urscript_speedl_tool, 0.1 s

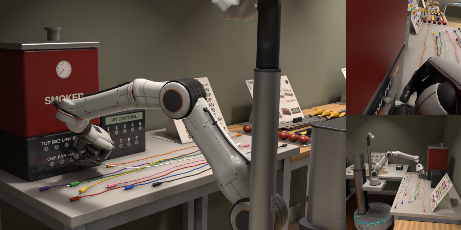R -311 480 1680, -33 87 38, 74 -1 68, 0, tips 23 52 155, 26 77 157, 9 64 89, -15 61 80, -32 59 72. Base. Camera 522, 0 18 98, 100 0 0

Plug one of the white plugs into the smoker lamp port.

speedl(in_tool([0.016, -0.003, 0.005, 0.00, 0.00, 0.00]), a=5)
rq_move(255)
set_thumb([0.000, 0.000, 0.000])
set_index([0.000, 0.000, 0.000])
set_middle([0.000, 0.000, 0.000])
set_ring([0.000, 0.000, 0.000])
set_little([0.000, 0.000, 0.000])
set_base([0.000, 0.000, 0.00])
